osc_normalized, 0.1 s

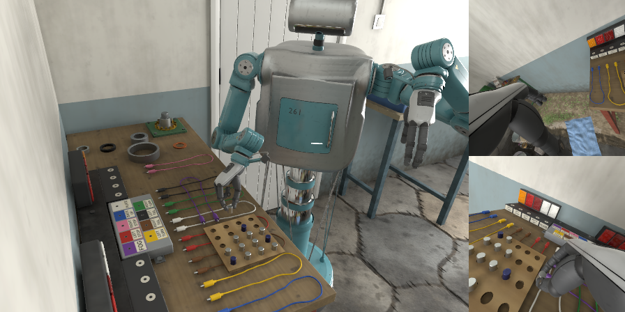R 448 -178 908, 27 22 -94, 69 -72 3, 3, tips 15 34 124, 16 59 125, 6 44 65. L 489 265 1215, 0 0 -100, -100 0 0, 96, tips 15 12 123, 21 -106 124, 4 -106 125. Base. Camera 1286 83 1578, -84 -25 -49, -30 95 3

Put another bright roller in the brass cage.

[-0.029, -0.147, 0.017, 0.002, 0.000, -0.012, 1.00, 0.000, 0.000, 0.000, 0.000, 0.000, 0.000, 0.000, 0.000, 0.000, 0.000, 0.000, 0.000, 0.000, 0.000, 0.000, -1.00, 0.000, 0.000, 0.000, 0.000, 0.000, 0.000, 0.000, 0.000, 0.000, 0.000, 0.000, 0.000]
